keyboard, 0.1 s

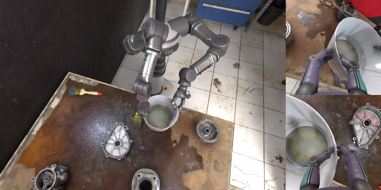R -5 662 193, 1 92 -40, -97 -8 -22, 0, tips 0 -3 94, 8 4 96, -8 3 96. L 155 663 232, -26 60 -75, -95 -32 8, 0, tips 0 5 95, 8 -4 96, -8 -5 96. Camera 796, -1 91 42, 100 1 0

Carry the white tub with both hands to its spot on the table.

R> d10 f6 s6 q1 L> d9 f6 s3 q1
